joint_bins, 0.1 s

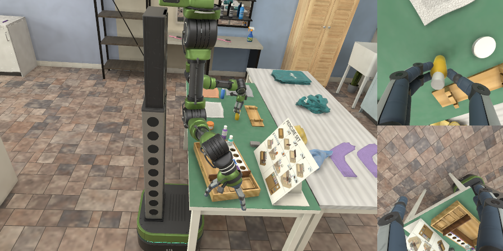R joints 80 0 111 31 -85 132, 208 -620 1076, 0 0 -100, -88 47 0, 126, tips 0 -75 146, 12 74 147, -12 74 147. L joints 15 -3 85 -32 -54 -125, 455 371 899, 0 0 -100, 54 84 0, 23, tips 0 20 145, 12 -21 146, -12 -20 147. Torso joints 845. Base. Camera 10 -1308 1866, 4 83 -56, 100 -1 7

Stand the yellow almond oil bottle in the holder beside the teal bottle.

128 128 128 128 128 128 255 128 128 128 128 128 128 128 128 128 126 127 135 130 123 124 18 128 128 128 128 128 128 128 128 128 128 128 128 128
